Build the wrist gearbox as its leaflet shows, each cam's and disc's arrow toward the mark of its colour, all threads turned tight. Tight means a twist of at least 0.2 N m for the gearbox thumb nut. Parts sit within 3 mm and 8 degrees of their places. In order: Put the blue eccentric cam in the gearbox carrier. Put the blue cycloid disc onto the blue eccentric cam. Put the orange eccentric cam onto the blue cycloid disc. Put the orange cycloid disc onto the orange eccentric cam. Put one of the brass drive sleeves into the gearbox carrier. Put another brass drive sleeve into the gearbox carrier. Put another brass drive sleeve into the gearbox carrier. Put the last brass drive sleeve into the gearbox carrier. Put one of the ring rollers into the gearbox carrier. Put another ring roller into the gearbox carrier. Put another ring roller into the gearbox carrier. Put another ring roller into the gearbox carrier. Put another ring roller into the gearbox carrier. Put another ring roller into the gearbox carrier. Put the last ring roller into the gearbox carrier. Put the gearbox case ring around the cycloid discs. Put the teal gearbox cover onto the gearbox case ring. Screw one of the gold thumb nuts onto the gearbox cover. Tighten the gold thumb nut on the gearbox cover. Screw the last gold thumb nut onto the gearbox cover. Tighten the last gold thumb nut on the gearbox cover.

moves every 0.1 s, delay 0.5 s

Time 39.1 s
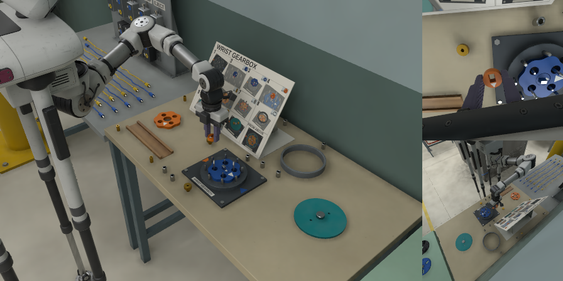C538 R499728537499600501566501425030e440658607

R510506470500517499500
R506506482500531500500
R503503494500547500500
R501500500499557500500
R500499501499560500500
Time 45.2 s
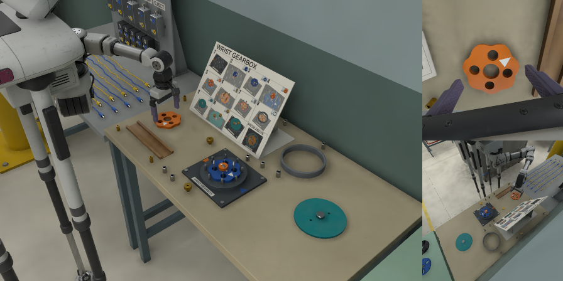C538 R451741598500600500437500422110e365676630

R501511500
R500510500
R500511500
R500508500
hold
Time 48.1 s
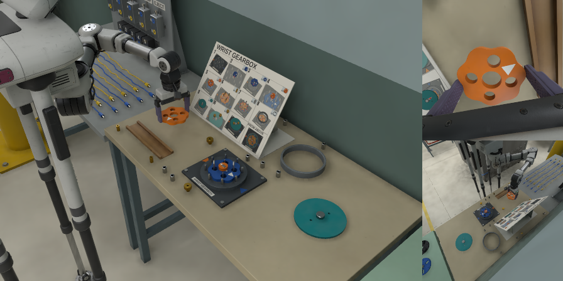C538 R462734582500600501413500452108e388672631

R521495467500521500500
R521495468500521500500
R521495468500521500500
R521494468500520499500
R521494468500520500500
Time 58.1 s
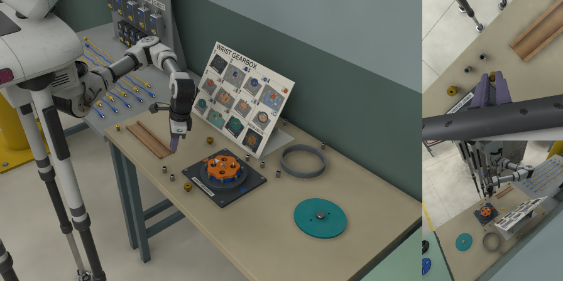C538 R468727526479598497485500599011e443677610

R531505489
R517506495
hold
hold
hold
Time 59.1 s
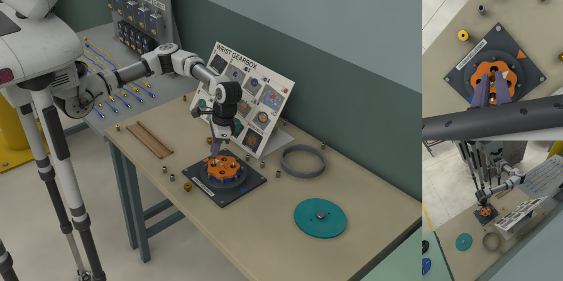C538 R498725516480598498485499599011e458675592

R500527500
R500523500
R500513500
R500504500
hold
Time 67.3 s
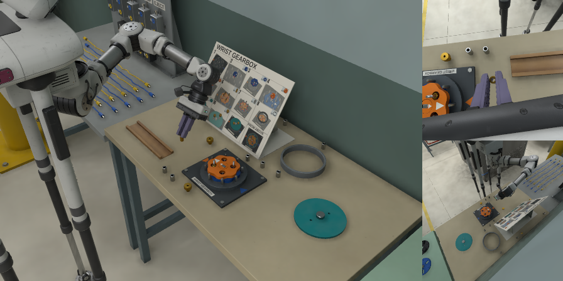C538 R474725538458580458428499570012e430667617

R548498471
R539503476
R528508483
R515508492
R506504497
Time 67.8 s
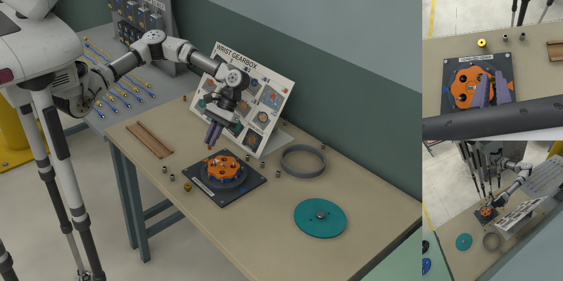C538 R499722522458580457428499569012e452669599

hold
hold
R501504501
R501508502
R501510501
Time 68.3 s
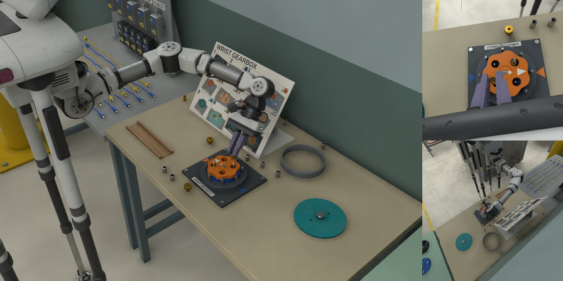C538 R513724513459581458428500569012e461672587

R501511501
R501519500
R500527500
R500524500
R500513500
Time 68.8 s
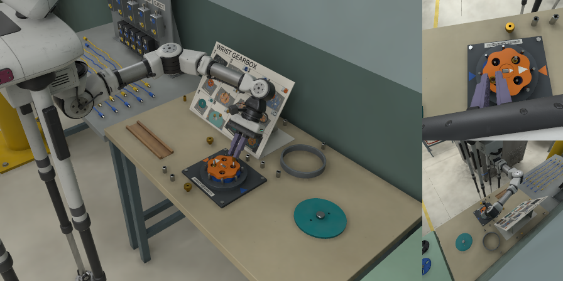C538 R513727513459581458428500569012e461674587

hold
R500501500
hold
hold
R500500500500500500510
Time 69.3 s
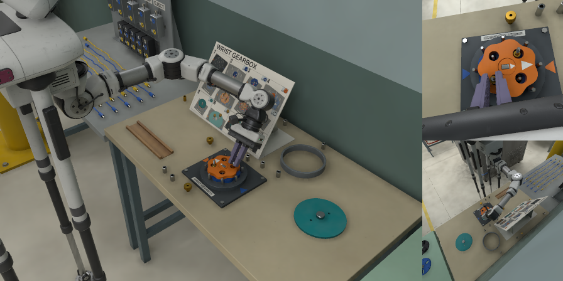C538 R513736513459581458428500569012e461679587

R500500500500500500507
hold
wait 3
R500495500
R500486500
R496478508501498499500e493483509
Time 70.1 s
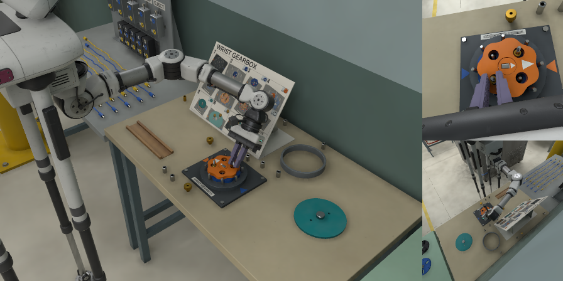C538 R513736513459581458428500569019e461679587

R490476521503494498500e482475523
R484482536505491496507e472476536
R479491545506490496500e464481542
R477499549506489496500e459482542
R476502550506489496500
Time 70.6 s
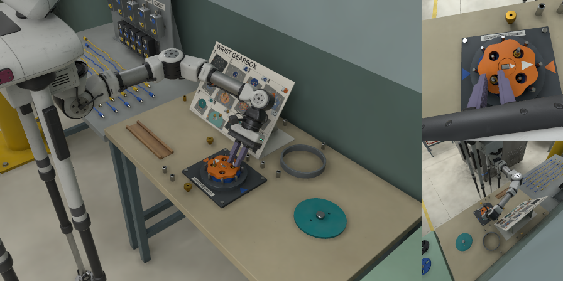C538 R513733513459581458428500569019e461676588

R476503551506490496500
R477504550506490496500
R477505550507489497500
R477505550507489497500e455484522
R476504551507489497500e455483518
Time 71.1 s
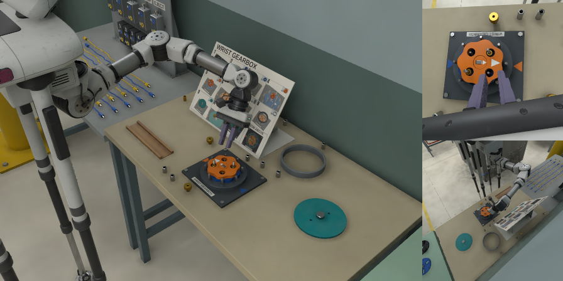C538 R504727533472587459417499556026e442665607

R476505550507490497500e455485515
R477505550507490498500e457497515
R477505550507489498500e456505515
R477504551507489498500e456502512
R476505550508489499500
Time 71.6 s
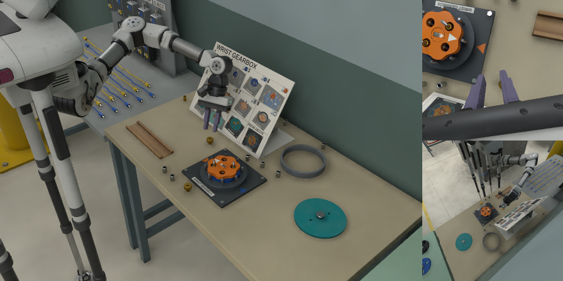C538 R491729561486593466408500538026e419658620

R477504550508489499500
R477505550508489499500e462506506
R477505551508489499500e463509505
R477505550507489500500e466505502
R478504550508490500500
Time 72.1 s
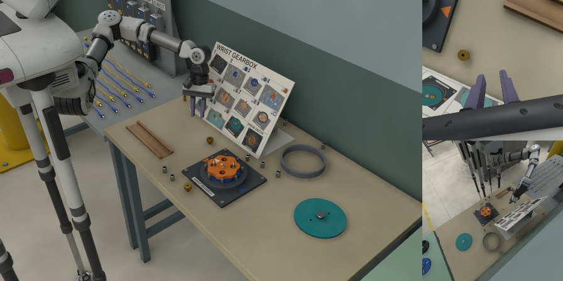C538 R480731584495597475403500522026e396657626

R480504551508490500500
R486504552508489500500
R495503553508489501500
R504505546506491501500
R510509534504495500500
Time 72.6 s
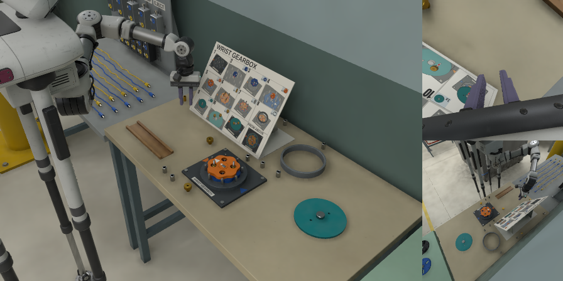C538 R467734612500599489400500501026e379658628

R511510519502497500500
R507506508
hold
hold
hold
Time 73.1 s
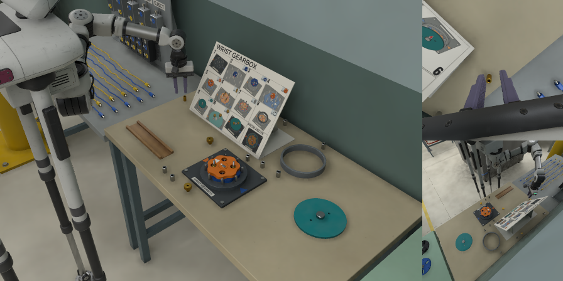C538 R464736634500600499401499486026e376658628

R500510499
R500519499
R500521500
R500514501
R500507500
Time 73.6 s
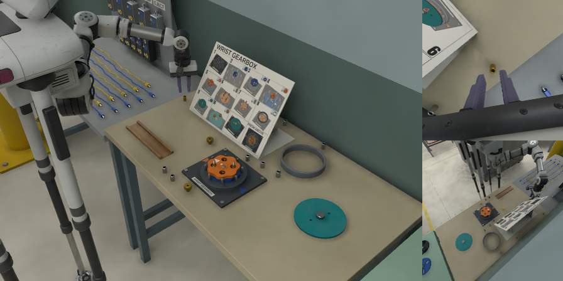C538 R467738637500600500401500485026e379659628

hold
hold
R500500500500500500474
hold
hold
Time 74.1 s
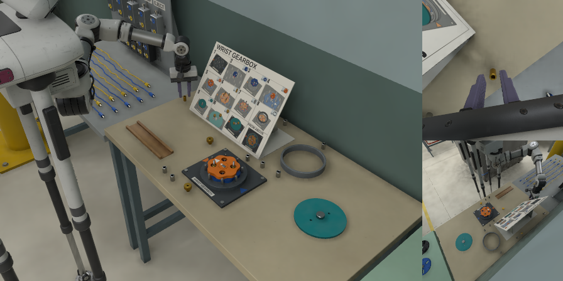C538 R467745637500600500401500485026e379663629

hold
hold
hold
hold
hold
R500494500
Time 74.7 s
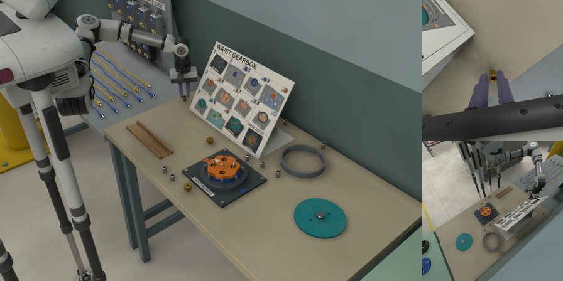C538 R467746637500600500401500485012e379663629

R499487500
R499477500
R500472496500501500500
R500475481500506500500
R501483464500511500500
R501492451500515501500e502496499
R503496446500516501500e505507503
R506499444500516500500e511508503
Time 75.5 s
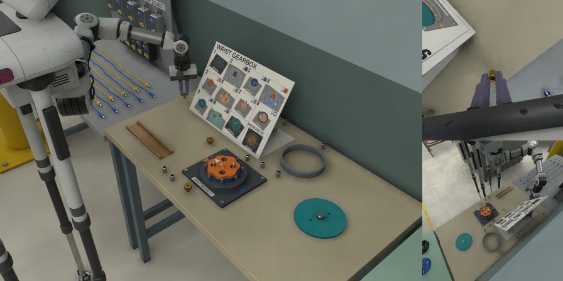C538 R466738637500600501401500485011e378659628

R509499444500516500500
R513497444499516500500
R516496445499516500500
R519495447499516500500
R521494448500516500500
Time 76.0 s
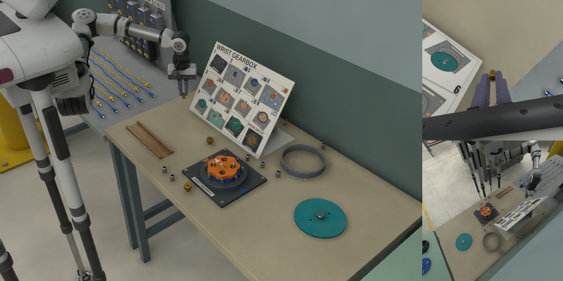C538 R468733614500600501400500509011e380658628

R523493449500516500500
R524493449500516500500
R524494449499516500500
R524494449499516500500
R524493449500515500500
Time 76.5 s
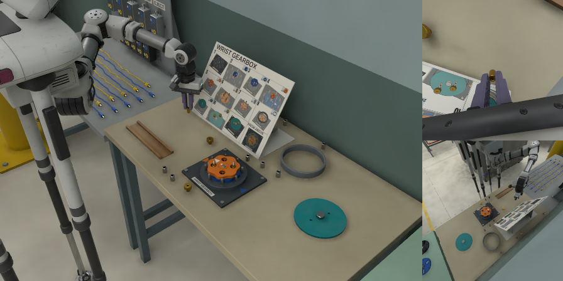C538 R477731586500600501407500536011e397657626

R524493449500516500500
R525493449500516500500
R525493450499516500500
R524493449500516500500
R524494450500515499500
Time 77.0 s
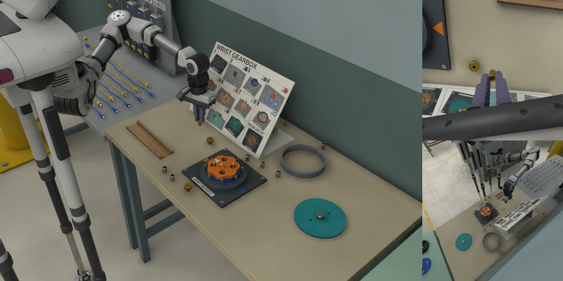C538 R489727561499600501420499560011e421656619

R523500452500513499500
R520507458499510500500
R513516473499506500500
R506521489
R501517499
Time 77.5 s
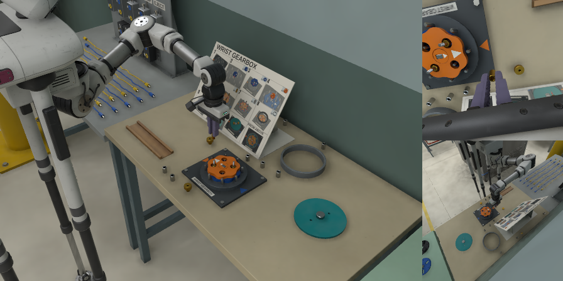C538 R500724537499600501438499578011e443657603

R499507501
hold
hold
hold
R500502500
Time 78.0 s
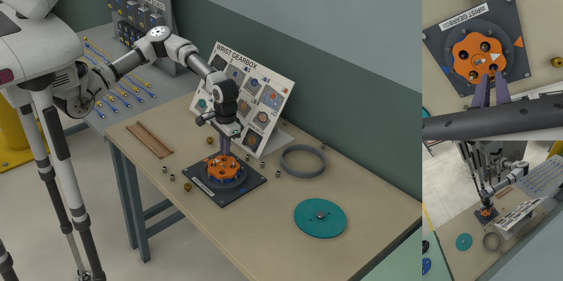C538 R507731523499600500448499585011e453662595

R500505499
R500508499
R500509500
R500511500
R500513500
R500510500
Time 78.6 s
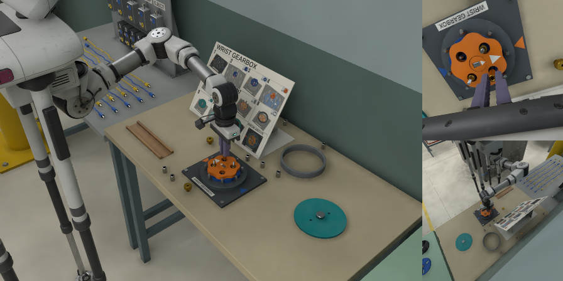C538 R507732523500600500448500585011e453662595

hold
hold
hold
R500499500500500500510
R500500500500500500508
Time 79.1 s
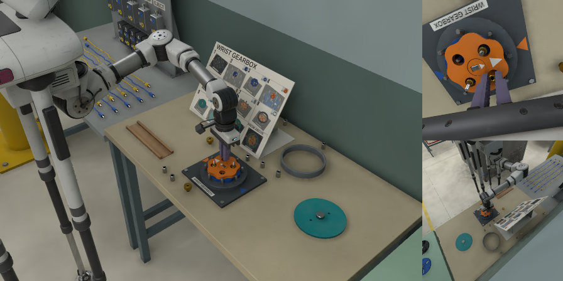C538 R507737523500600500448499585011e453665595

hold
R500500500
R500494500
R500484500
R500473500
R500465500
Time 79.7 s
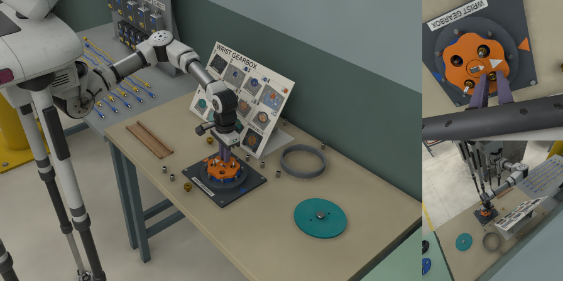C538 R507737523500600500448500585019e453665595

R500469500
R500483500
hold
hold
hold
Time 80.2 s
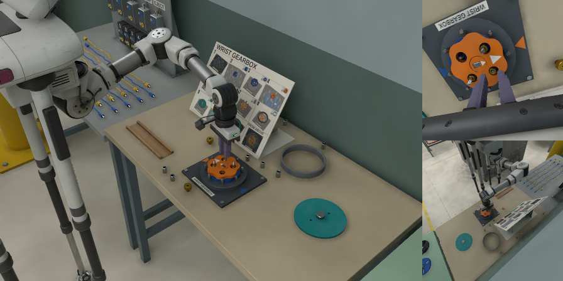C538 R507726523500600500448500585019e452661595

hold
B500498500
B500495500
B499491500
B499488501
B499484501
B499481501
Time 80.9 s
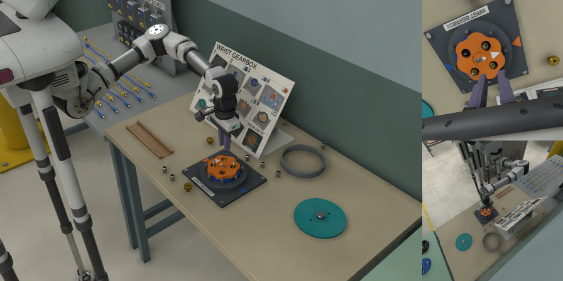C538 R507724523500600500448500585019e452659595

B499477500
B498474501
B498470501
B498468501
B498465501
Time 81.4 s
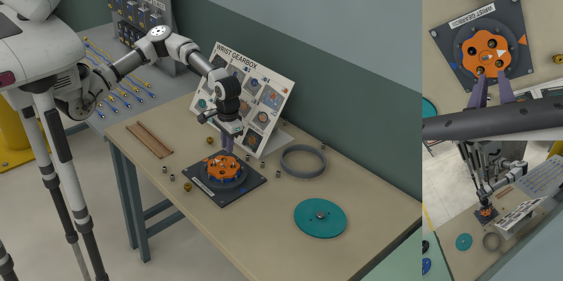C538 R510724519500600500448500585019e455659590

B498463501
B498460502
B498458502
B497456502
B497455501
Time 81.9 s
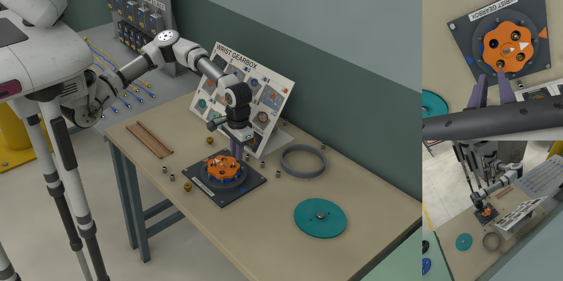C538 R519724508500600500447500585019e464659578

B497454501
B497453501
B497452502
B497451502
B497451502
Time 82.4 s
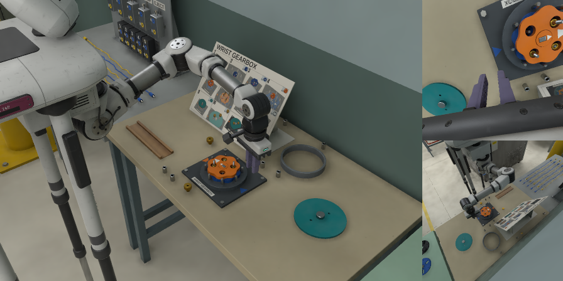C538 R532724490500600500447500585019e476659561

B497451501
B497452501
B497453502
B497454502
B498455502
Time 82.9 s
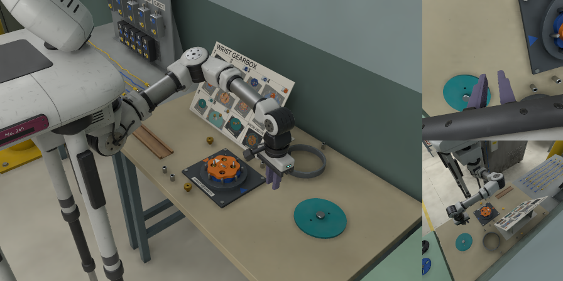C538 R545724473500600500446500584019e490659542

B498457501
B498459501
B497461501
B497463502
B498465501
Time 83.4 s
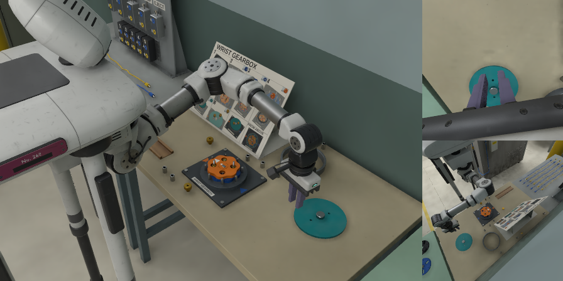C538 R559724455500600500446500584019e503659524

B498468501
B499471501
B498475501
B499478501
B499481501
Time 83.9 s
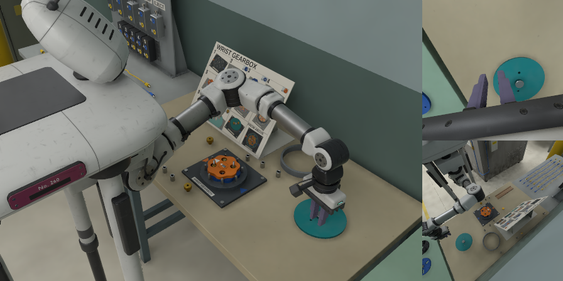C538 R571724440500600500446500584019e514659508

B499484501
B499488500
B499492500
hold
hold
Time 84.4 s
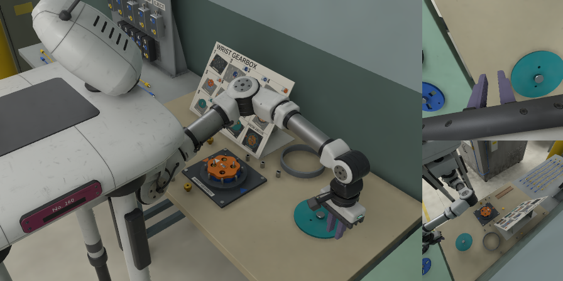C538 R579724430500600500445500584019e522659499

hold
R500500500500477500517
R500500500500454500500
R500500500500441500500
R499500500500440500500e500500500
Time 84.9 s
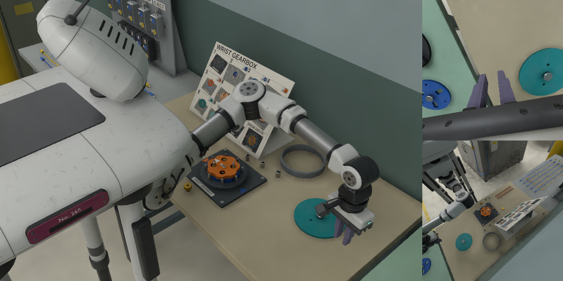C538 R581724426500600500445499584019e524659496

R500500500500439500500
R500501500500439500500e500500500
R501500500500440500500e500502501
R500500499500440500500
R500500500500440500500e499497500
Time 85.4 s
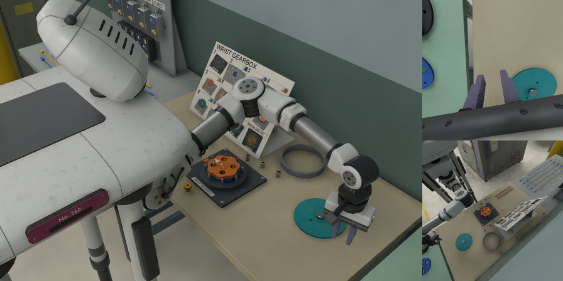C538 R581724426500600500407500537036e523656495

R500499500500440500500e500502501
R499500500500440500500
R500500500500440500500e500503501
R500500500501440500500e501504501
R500500500500440500500
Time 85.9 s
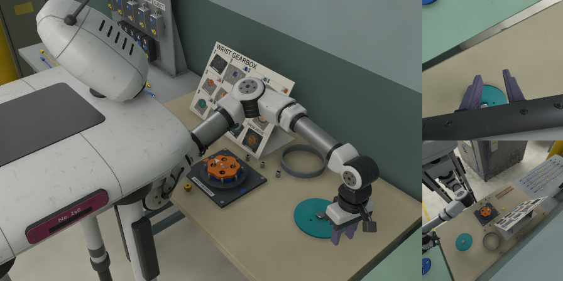C538 R581724426500600500428500430036e523655495

R501500501500439500500e500499500
R500500500500439500500e500502501
R500500500500440500500
R499500503501443500500e499498500
R497493519505458498500e493497507
